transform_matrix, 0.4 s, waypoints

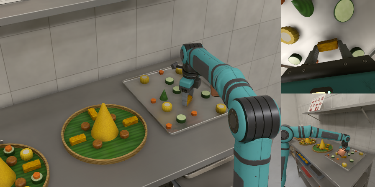R 754 -135 22, 0 0 -100, 63 -78 0, 57. Base. Camera -423 566 1023, 75 -31 -58, -37 -93 2
matrix: 0.780 0.626 0.000 0.754 0.626 -0.780 0.000 -0.135 0.000 0.000 -1.000 0.022; gripper: 0.057
base: 0.000 0.000 0.000

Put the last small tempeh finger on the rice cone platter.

matrix: 0.724 0.690 -0.002 0.748 0.690 -0.724 0.000 -0.122 -0.001 -0.001 -1.000 0.062; gripper: 0.056
